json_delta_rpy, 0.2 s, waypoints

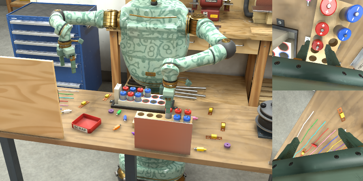R 348 -411 178, 0 0 -100, 62 78 0, 110. L 501 151 86, -1 0 -100, 100 0 -1, 43. Base. Camera 1828 294 917, -85 -19 -49, -21 98 -1

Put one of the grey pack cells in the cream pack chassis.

{"right": {"position": {"x": -0.2, "y": -0.1, "z": 0.1}}, "left": {"position": {"x": -0.7, "y": 0.0, "z": -9.7}, "rotation": {"roll": 0.0, "pitch": -0.3, "yaw": 0.0}}}
